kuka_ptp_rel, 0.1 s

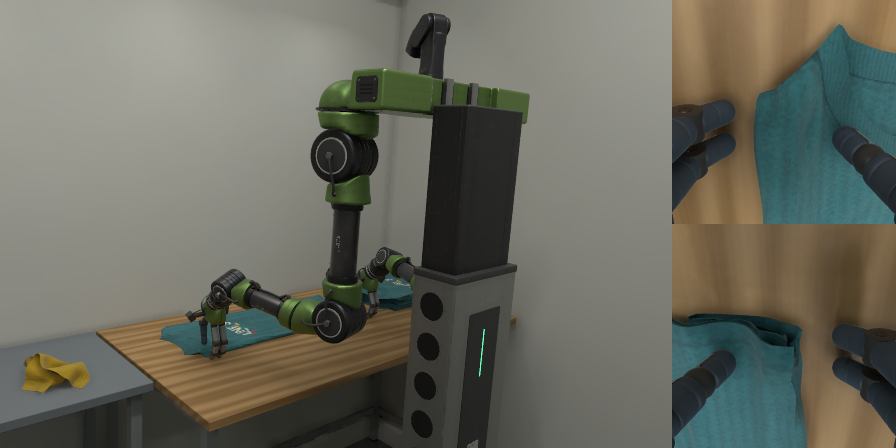R joints 17 -7 105 22 -51 152, 514 -311 828, 19 2 -98, -98 -8 -19, 61, tips 0 -40 146, 12 38 147, -12 39 147. L joints 16 -7 105 21 -51 153, 514 301 827, 19 -2 -98, 98 -9 19, 61, tips 0 40 145, 12 -39 147, -12 -38 147. Torso joints 659. Base. Camera -837 1094 1449, 72 -67 -16, -67 -74 5

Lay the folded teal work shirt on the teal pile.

R: PTP_REL {A1 -0.13, A2 0.11, A3 0.15, A4 -0.70, A5 -0.86, A6 0.50}
R: GRIP(60.9)
L: PTP_REL {A1 0.00, A2 0.03, A3 0.14, A4 -0.23, A5 -0.56, A6 0.25}
L: GRIP(60.3)
